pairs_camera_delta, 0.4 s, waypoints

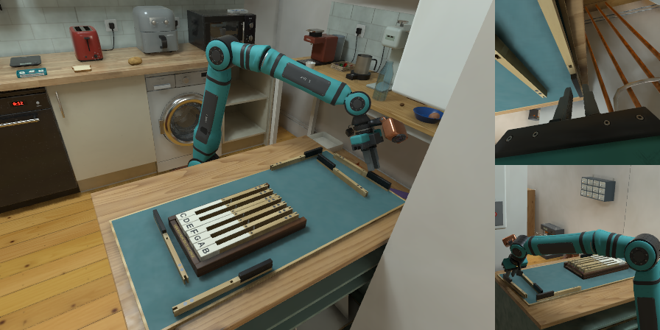R 440 4 1059, 27 96 8, 83 -28 48, 20. Camera 1520, 4 -83 -55

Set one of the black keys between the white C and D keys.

position x=-2 y=+0 z=-1 rotation rx=+0.1 ry=-0.1 rz=+0.0
